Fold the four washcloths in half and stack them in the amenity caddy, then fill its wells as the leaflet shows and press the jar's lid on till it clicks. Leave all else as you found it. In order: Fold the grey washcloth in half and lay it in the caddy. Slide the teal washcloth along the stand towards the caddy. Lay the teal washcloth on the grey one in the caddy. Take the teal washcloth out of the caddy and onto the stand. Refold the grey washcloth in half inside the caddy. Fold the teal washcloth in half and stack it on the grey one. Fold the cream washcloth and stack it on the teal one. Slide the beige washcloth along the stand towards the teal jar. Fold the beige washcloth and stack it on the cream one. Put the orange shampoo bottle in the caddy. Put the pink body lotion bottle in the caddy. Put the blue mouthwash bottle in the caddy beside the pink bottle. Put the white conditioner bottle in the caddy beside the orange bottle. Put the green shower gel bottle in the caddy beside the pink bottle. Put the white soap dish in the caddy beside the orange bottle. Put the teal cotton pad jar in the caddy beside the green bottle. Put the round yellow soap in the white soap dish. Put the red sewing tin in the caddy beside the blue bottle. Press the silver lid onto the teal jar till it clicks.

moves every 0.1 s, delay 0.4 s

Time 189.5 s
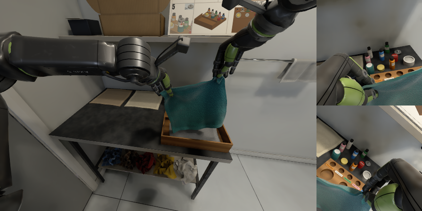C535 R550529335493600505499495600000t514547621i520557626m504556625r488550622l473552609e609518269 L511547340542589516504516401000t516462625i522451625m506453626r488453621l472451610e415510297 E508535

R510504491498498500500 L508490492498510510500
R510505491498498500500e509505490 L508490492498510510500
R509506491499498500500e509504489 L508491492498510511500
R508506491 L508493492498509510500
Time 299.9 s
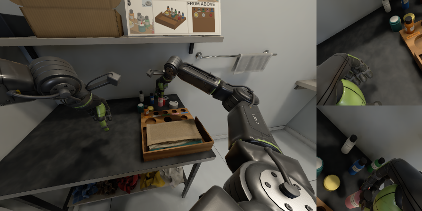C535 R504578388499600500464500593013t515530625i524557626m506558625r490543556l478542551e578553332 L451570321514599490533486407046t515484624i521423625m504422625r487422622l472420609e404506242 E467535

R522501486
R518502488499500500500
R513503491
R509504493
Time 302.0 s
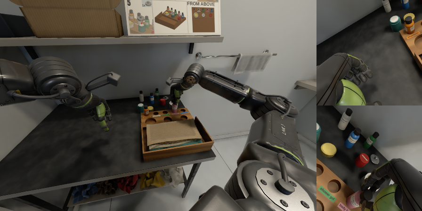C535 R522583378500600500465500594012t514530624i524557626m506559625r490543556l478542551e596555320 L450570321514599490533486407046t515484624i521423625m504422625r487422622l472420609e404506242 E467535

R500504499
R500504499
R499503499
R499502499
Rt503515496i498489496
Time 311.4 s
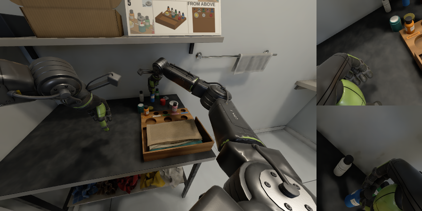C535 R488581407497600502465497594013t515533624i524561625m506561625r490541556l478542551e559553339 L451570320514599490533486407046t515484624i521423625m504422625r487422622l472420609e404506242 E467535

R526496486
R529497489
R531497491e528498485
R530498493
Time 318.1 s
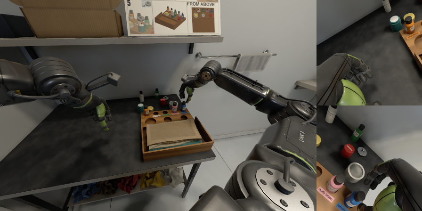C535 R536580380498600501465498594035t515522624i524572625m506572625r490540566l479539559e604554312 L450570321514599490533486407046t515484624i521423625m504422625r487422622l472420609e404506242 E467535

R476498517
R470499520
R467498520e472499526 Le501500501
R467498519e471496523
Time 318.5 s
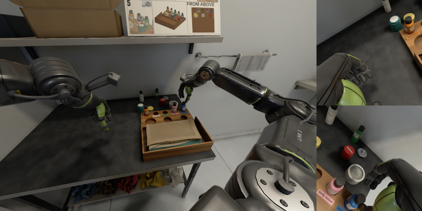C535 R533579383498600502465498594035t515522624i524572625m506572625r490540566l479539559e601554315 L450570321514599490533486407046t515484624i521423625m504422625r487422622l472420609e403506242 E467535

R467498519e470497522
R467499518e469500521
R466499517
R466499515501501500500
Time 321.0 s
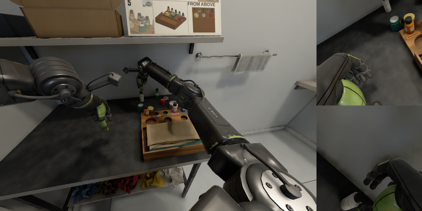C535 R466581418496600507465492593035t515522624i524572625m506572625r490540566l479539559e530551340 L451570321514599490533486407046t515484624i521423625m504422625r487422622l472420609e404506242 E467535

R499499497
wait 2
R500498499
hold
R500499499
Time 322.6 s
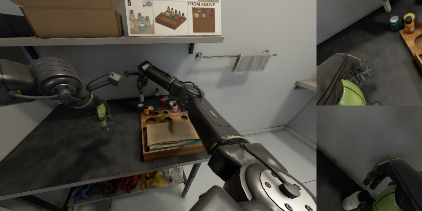C535 R466587419496600507465492593035t515522624i524572625m506572625r490540566l479539559e530553340 L451571321514599490533486407046t515484624i521423625m504422625r487422622l472420609e404506242 E467535

hold
hold
Rt500504500i500496500m501495500
hold
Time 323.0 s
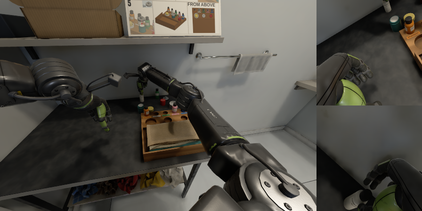C535 R466588419497600507465493593035t515522624i524572625m506572625r490540566l479539559e530554340 L451571320514599490533486407046t515484624i521423625m504422625r487422622l472420609e404506242 E467535

Rt500504500i500496500m500495500
Rt500504500i500496500m500495500
Ri500496500m500495500
Rt500504500i500496500m500495500
Rt500504500i500496500m500495500
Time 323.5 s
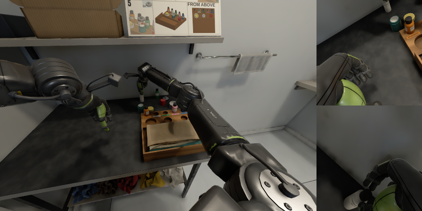C535 R466588419497600507465493593027t515526624i524568625m507567625r490540566l479539559e530554340 L451571321514599490533486407046t515484624i521423625m504422625r487422622l472420609e404506242 E467535

Ri500496500m500495500
Rt500499500i500496500m500495500
Ri500496500m500500499
Ri500495500m500501499
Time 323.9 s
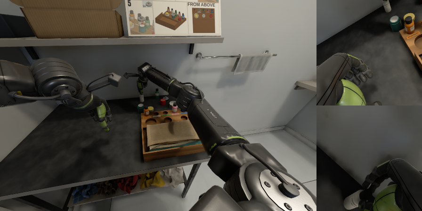C535 R466588419497600507465493593018t515529624i524563625m506561625r490540566l479539559e530554340 L451571321514599490533486407046t515484624i521423625m504422625r487422622l472420609e404506242 E467535

Ri500495500
Rt500505499i499499499m500497499
Rt500510498i499498499m499495499r500500498l500501498
Rr500500497l501500497
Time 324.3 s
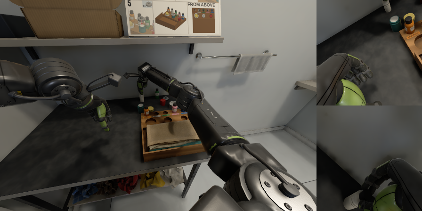C535 R466588419497600507465493593017t515528624i524559626m507560625r490540566l479539559e530554340 L451571321514599490533486407046t515484624i521423625m504422625r487422622l472420609e404506242 E467535

Rt501509498i499497499m500496499
Rt501509498i499495498m500495498r500500497l501501497
Rr500500497l501500498
Rt501510497m500494497l500500498
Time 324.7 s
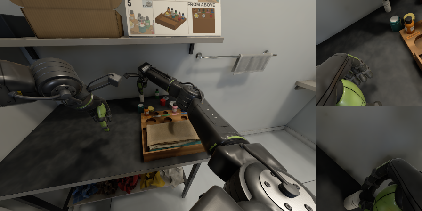C535 R466588419497600507465493593014t515530624i524559626m506559625r490540564l479539558e530554340 L451571321514599490533486407046t515484624i521423625m504422625r487422622l472420609e404506242 E467535

Rm500494498r500500497l500500498
hold
Rr500501497l500501498
hold
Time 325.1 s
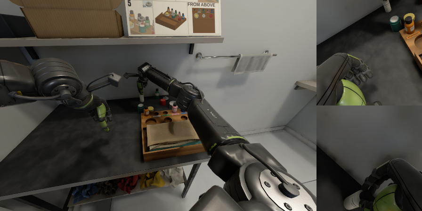C535 R466588419497600506465493593014t515530624i524559625m506558625r491540561l479539555e530554340 L451571321514599490533486407046t515484624i521423625m504422625r487422622l472420609e404506242 E467535

R500494498
R499486498500500499500r499501498l500501499
R502481496
R507482490
R516485484
R523488477
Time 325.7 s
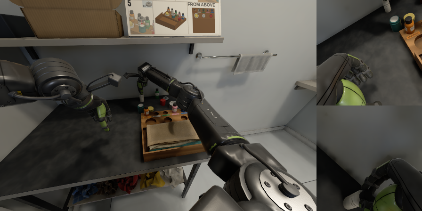C535 R466587419497600507465493593014t515530624i524559625m507558625r491541557l479540552e529553340 L451571320514599490533486407046t515484624i521423625m504422625r487422622l472420609e404506242 E467535

R526492473
R523494472t500512497i499494498m499493497r500501499l500501499
R520496473t501514497e532501497
R518497472t501515496i499493498m499492496e532498495
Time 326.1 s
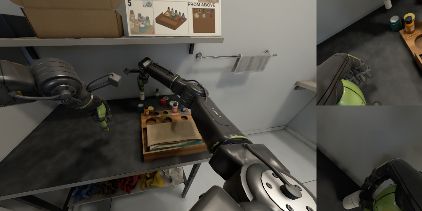C535 R471581414498600507465493593014t516530624i524559625m507558625r490542556l478541551e541552341 L451571320514599490533486407046t515484624i521423625m504422625r487422622l472420609e404506242 E467535

R518497471r500501500e530500494
R518497471
R517499471t500514496
R516498471
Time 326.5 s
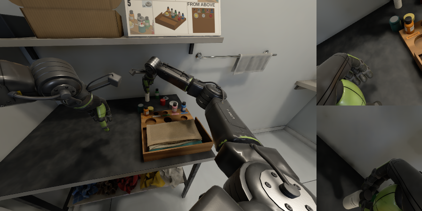C535 R481579403498600507465493593013t516530624i524558625m506558625r490542555l478542551e556552339 L451570320514599490533486407046t515484624i521423625m504422625r487422622l472420609e404506242 E467535

R513499469
R511499468499500500500
R508500470
R506502473
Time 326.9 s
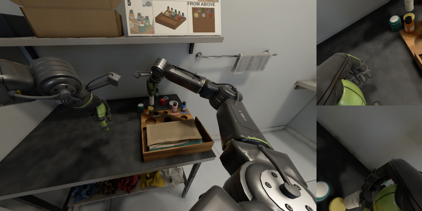C535 R488578391498600507465493593013t515530624i524558625m506558625r490543556l478542550e568553337 L451570321514599490533486407046t515484624i521423625m504422625r487422622l472420609e404506242 E467535

R504503478t500512496i499495498m500494497
R502504484t500513496i499494498m500493497
R501503490t500512496i499495498
Rt500510498i499496499m500495498
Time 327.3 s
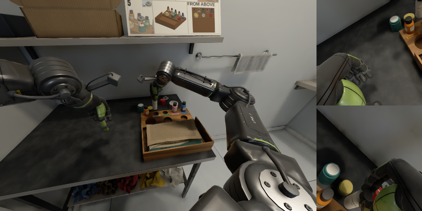C535 R493579378498600507465493593013t515530624i524558625m506558625r490543556l478542550e575554334 L451570321514599490533486407046t515484624i521423625m504422625r487422622l472420609e404506242 E467535

R500499498
hold
hold
R500499499
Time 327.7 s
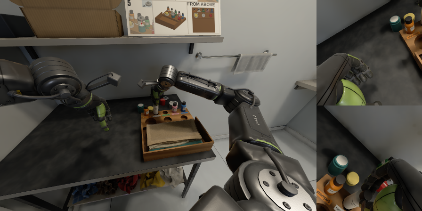C535 R494581373498600507465493593013t515530624i524558625m506558625r490543556l478542550e577555333 L451570321514599490533486407046t515484624i521423625m504422625r487422622l472420609e404506242 E467535

R500500499
hold
R500500499
R500501499
R500503499
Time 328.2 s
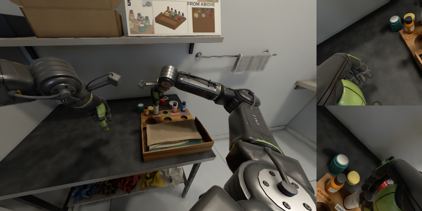C535 R494581373498600506465494593013t515530625i524558625m506558625r490543556l478542550e577555333 L451570321514599490533486407046t515484624i521423625m504422625r487422622l472420609e404506242 E467535

R500503499
R500502499
hold
hold
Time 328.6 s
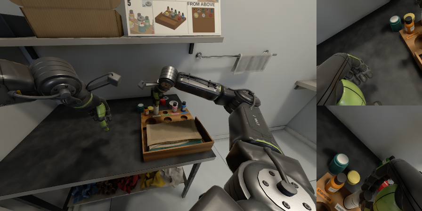C535 R495582373498600506465494594013t515530625i524558625m506558625r490543556l478542550e577555333 L451570321514599490533486407046t515484624i521423625m504422625r487422622l472420609e404506242 E467535

hold
R499501498
R499503498
R500504499
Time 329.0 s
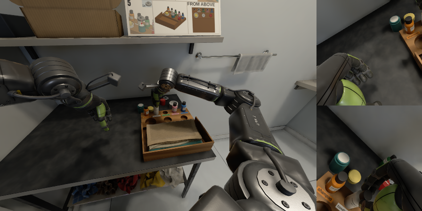C535 R495583373498600506465494594013t515530625i524558625m506558625r490543556l478542550e577555333 L451570321514599490533486407046t515484624i521423625m504422625r487422622l472420609e404506242 E467535

R500504499
R500504499
R500502499
hold
hold
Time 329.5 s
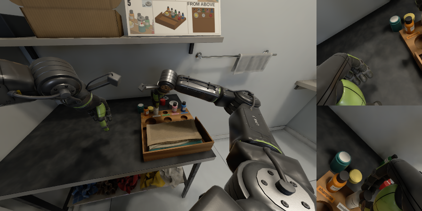C535 R495585373498600506465494594013t515530625i524558625m506558625r490543556l478542550e578556333 L451570321514599490533486407046t515484624i521423625m504422625r487422622l472420609e404506242 E467535

R500499498t500505499i500498499m500497499
Rt500501500i500499500m500499500
Rt500498500i500502500m500502500
Rt500496500i500505500m500504500
Rt500491500i500511500m500512500r500499502l500499501
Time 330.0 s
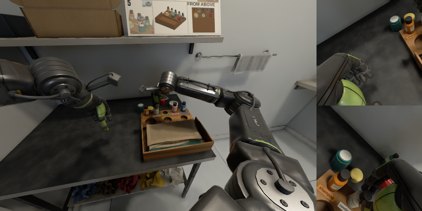C535 R495586373498600506465493594014t515529625i524558625m506558625r490543556l478542550e578557332 L451570321514599490533486407046t515484624i521423625m504422625r487422622l472420609e404506242 E467535

Ri500511500m500512500r500496504l501497503
Rt500498500i500507500m500508500r500499505l500498504
Rr500499503l501498506
Rr500501505
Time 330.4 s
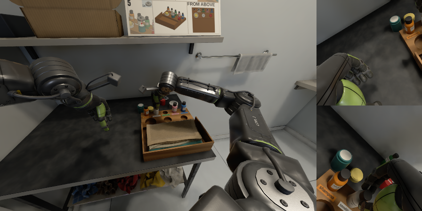C535 R495586373498600506465494594023t515525625i524563625m506563625r490543556l478542551e578557332 L451570321514599490533486407046t515484624i521423625m504422625r487422622l472420609e404506242 E467535

Rl501500504
Rl500500502
Rr500500502l500500502
hold
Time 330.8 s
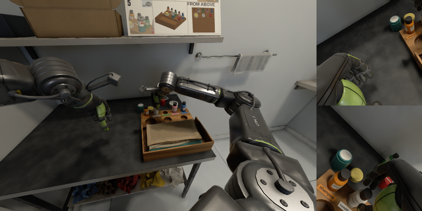C535 R495586373498600506465494594033t515523625i524570625m506571625r490541561l479539557e578557332 L451570321514599490533486407046t515484624i521423625m504422625r487422622l472420609e404506242 E467535

hold
R499497499r500499501
R499494499
R500490499e500494500 Le500501501
R500486499
R500486499
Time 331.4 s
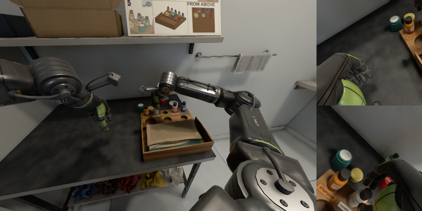C535 R495586373498600506465494594033t515523625i524570625m506571625r490541565l478539560e578557333 L451570321514599490533486407046t515484624i521423625m504422625r487422622l472420609e404506242 E467535

R500488498
R500491498
hold
R499498499
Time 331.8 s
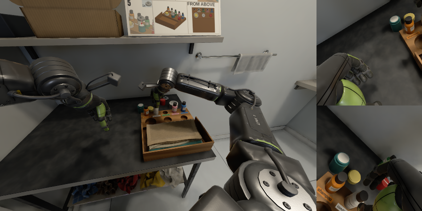C535 R495582373498600506465494593033t515523625i524570625m506571625r490540566l478539560e577554333 L451570321514599490533486407046t515484624i521423625m504422625r487422622l472420609e404506242 E467535

hold
hold
hold
R500498508501501501500
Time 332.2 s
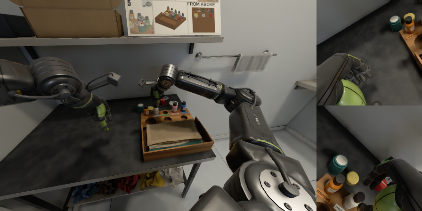C535 R494580373498600506465493593033t515523625i524570625m506571625r490540566l478539560e577554333 L451570321514599490533486407046t515484624i521423625m504422625r487422622l472420609e404506242 E467535

R500499518502502501500
R501499527502502501500
R501500533503503501500
R501499536504503502500
R500500536503503502500
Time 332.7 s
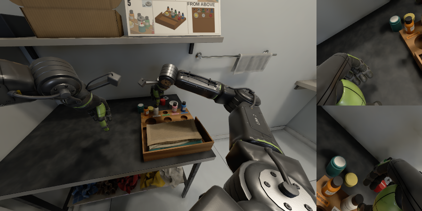C535 R494580377497600508467492594033t515523625i524570625m506571625r490540566l478539560e576554333 L451570321514599490533486407046t515484624i521423625m504422625r487422622l472420609e404506242 E467535

R501500537503503501500
R501500537503503501500e488499506
R501499536503502501500e486499506
R501499536504502501500e484500507
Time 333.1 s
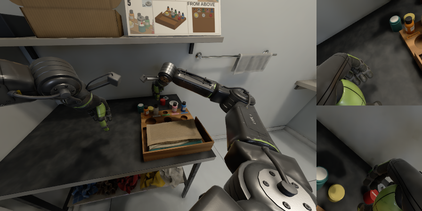C535 R494580392495599511471488595033t515523625i524570625m506571625r490540566l478539560e572555335 L451570321514599490533486407046t515484624i521423625m504422625r487422622l472420609e404506242 E467535

R501500536503502500500e481501507
R501499536503502500500e479500507
R501499533503502500500e479499506
R501499528e480499505
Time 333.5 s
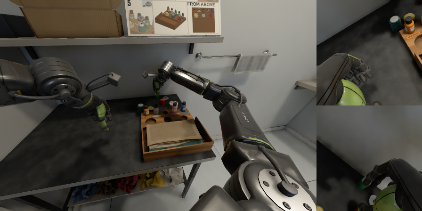C535 R495581409494599515474485595033t515523625i524570625m506571625r490540566l478539560e566555337 L451570321514599490533486407046t515484624i521423625m504422625r487422622l472420609e404506242 E467535

R500499520502501500500e483498503 Le500501501
R500499513
R500498506501501501500
hold
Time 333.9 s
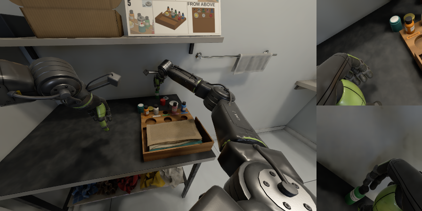C535 R495581424495598517476482596033t515523625i524570625m506571625r490540566l478539560e556555339 L451571321514599490533486407046t515484624i521423625m504422625r487422622l472420609e404506242 E467535

R499498499501500500500
hold
R499499499
R499501500
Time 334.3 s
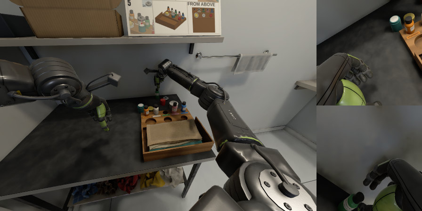C535 R495581428494598518478481596033t515523625i524570625m506571625r490540566l478539560e553554340 L451570320514599490533486407046t515484624i521423625m504422625r487422622l472420609e404506242 E467535

R499504501501501500500
R498507501
R498509500
R499510500
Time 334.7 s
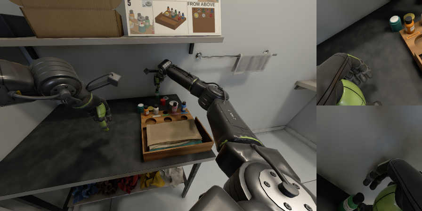C535 R495582428495598518478481596033t515523625i524570625m506571625r490540566l478539560e553554340 L451570321514599490533486407046t515484624i521423625m504422625r487422622l472420609e404506242 E467535

R500510499
R500507499
R500504499
hold
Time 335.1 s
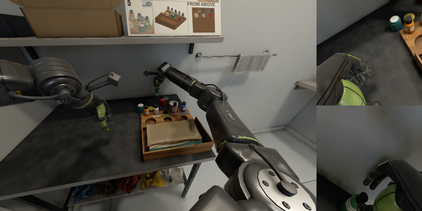C535 R494586429495598519478480596033t515523625i524570625m506571625r490540566l478539560e553556340 L451570321514599490533486407046t515484624i521423625m504422625r487422622l472420609e404506242 E467535

hold
R500498498t500507499i500495500m500495500
hold
Ri500495500m500495500
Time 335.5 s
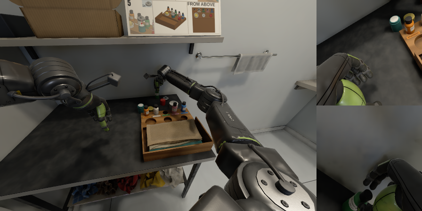C535 R494589429495598519478480596033t515523625i524570625m506571625r490540566l478539560e553558340 L451570320514599490533486407046t515484624i521423625m504422625r487422622l472420609e404506242 E467535

Rt500504500i500494500m500495500
Rt500503500i500495500m500495500
Rt500503500i500494500m500495500
Rt500499500i500494500m500495500
Rt500501500i500498500m500499500
